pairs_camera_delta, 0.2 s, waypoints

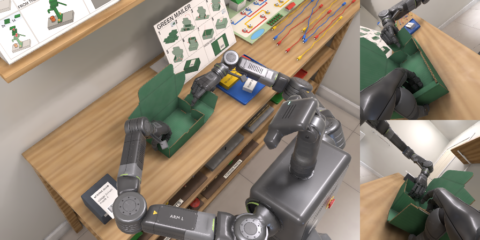R 77 -70 1470, -42 81 41, -56 12 -82, 53, tips 13 -2 121, 15 89 123, 6 43 74, -10 40 66, -21 39 60. L -75 92 1395, -5 61 79, -62 60 -50, 42, tips 15 -18 124, 21 -75 125, 4 -74 125, -13 -75 122, -28 -78 109. Base. Camera 2018, 2 -59 -81

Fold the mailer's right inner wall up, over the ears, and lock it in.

R: position x=-18 y=+9 z=-21 rotation rx=+3.5 ry=+2.9 rz=-2.1 grip=-9 thumb thumb_x=+3 thumb_y=+11 thumb_z=+3 index index_x=+0 index_y=+1 index_z=+2 middle middle_x=+0 middle_y=+0 middle_z=+1 ring ring_x=+0 ring_y=+0 ring_z=+0 little little_x=+0 little_y=+0 little_z=+0 | L: position x=+0 y=+9 z=+9 rotation rx=-1.4 ry=-0.7 rz=+0.5 grip=+1 thumb thumb_x=+1 thumb_y=-5 thumb_z=+0 index index_x=+0 index_y=-9 index_z=+1 middle middle_x=+0 middle_y=+0 middle_z=+0 ring ring_x=+0 ring_y=+0 ring_z=+0 little little_x=+0 little_y=+0 little_z=+0 | base forward=+0 left=+0 turn_left=+0.1
